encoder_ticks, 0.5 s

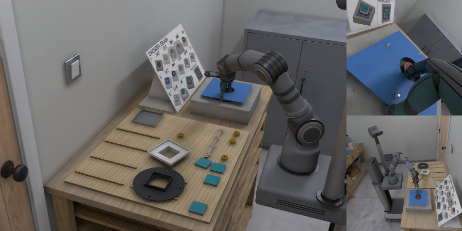R joints -28 31 -68 107 0 38 60, 418 -282 86, 6 2 -100, -1 -100 -3, 59, tips 13 3 104, 18 75 105, 4 76 105. Torso joints 507. Base. Camera 64 1361 947, 29 -81 -50, -94 -35 2
1732,2400,1273,3269,2049,2475,2734,59,13,3,104,18,75,105,4,76,105,507,0,0,2048

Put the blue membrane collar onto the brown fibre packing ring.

1732,2403,1275,3272,2050,2470,2736,44,12,9,104,18,71,105,4,73,105,507,0,0,2048
